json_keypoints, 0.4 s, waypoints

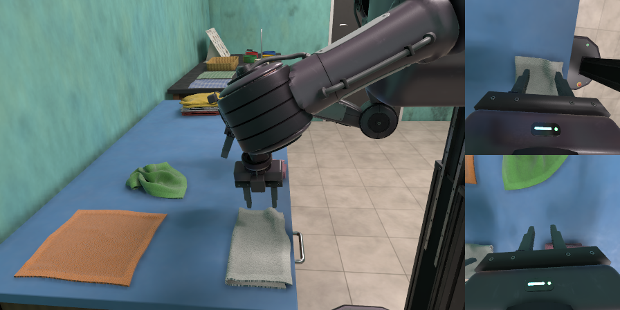R 475 -249 865, 35 2 -94, 5 -100 -1, 32. L 356 -33 819, -6 -24 -97, -100 2 6, 52. Base. Camera 324 715 1285, 12 -91 -41, -99 -12 -4
{"right": {"points": [433.6, -251.6, 977.4, 473.7, -222.6, 865.0, 476.3, -275.0, 864.7]}, "left": {"points": [362.9, -3.4, 934.7, 319.6, -31.9, 820.7, 391.7, -33.3, 816.5]}, "base": [0.0, 0.0, 0.000]}

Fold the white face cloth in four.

{"right": {"points": [433.6, -251.6, 977.3, 473.7, -222.7, 864.9, 476.3, -275.0, 864.6]}, "left": {"points": [359.7, -20.0, 927.7, 324.3, -42.5, 809.5, 396.5, -39.2, 809.4]}, "base": [0.0, -0.1, 0.000]}
